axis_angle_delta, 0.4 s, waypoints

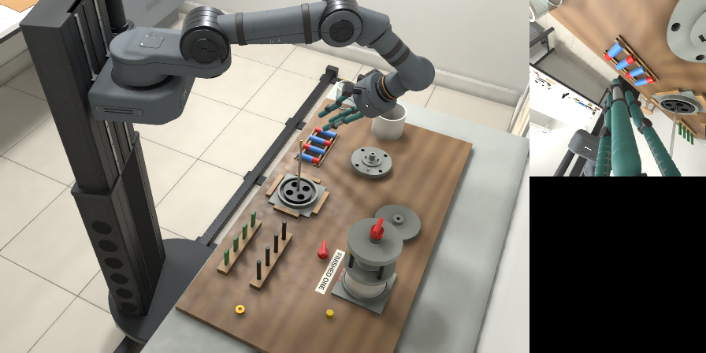R 501 131 121, -64 23 -74, 66 -33 -67, 30. Base. Camera 482 -1013 1070, -9 69 -72, 99 13 0

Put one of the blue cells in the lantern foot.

position: -0.8 1.5 -6.7; rotation: 0.79 0.20 0.58 5.0
base: 0.0 0.0 0.0
